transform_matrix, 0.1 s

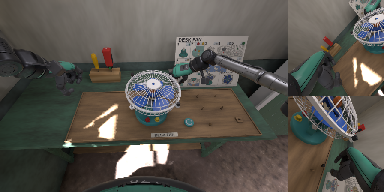R 605 -183 935, 27 -5 -96, 15 99 0, 12, tips 15 28 124, 15 66 126, 7 44 74, -10 40 65, -21 38 59. L 409 253 1090, 0 0 -100, -97 22 0, 14, tips 18 -26 107, 17 -68 108, 6 -43 74, -10 -40 66, -21 -39 59. Base. Head 0 49. Camera 87 0 1428, 64 0 -77, 0 -100 0
right matrix: -0.950 0.149 0.274 0.605 0.142 0.989 -0.046 -0.183 -0.278 -0.005 -0.961 0.935; gripper: 0.012; thumb: 0.015 0.028 0.124; index: 0.015 0.066 0.126; middle: 0.007 0.044 0.074; ring: -0.010 0.040 0.065; little: -0.021 0.038 0.059
left matrix: -0.224 -0.974 -0.001 0.409 -0.974 0.224 0.003 0.253 -0.002 0.002 -1.000 1.090; gripper: 0.014; thumb: 0.018 -0.026 0.107; index: 0.017 -0.068 0.108; middle: 0.006 -0.043 0.074; ring: -0.010 -0.040 0.066; little: -0.021 -0.039 0.059
base: 0.000 0.000 0.000
head: 0.000 0.850

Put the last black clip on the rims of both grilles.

right matrix: -0.937 0.003 0.350 0.609 0.002 1.000 -0.003 -0.178 -0.350 -0.002 -0.937 0.894; middle: 0.007 0.043 0.074; ring: -0.010 0.040 0.066
left matrix: -0.225 -0.974 -0.002 0.410 -0.974 0.225 0.003 0.252 -0.002 0.002 -1.000 1.090; little: -0.021 -0.039 0.058
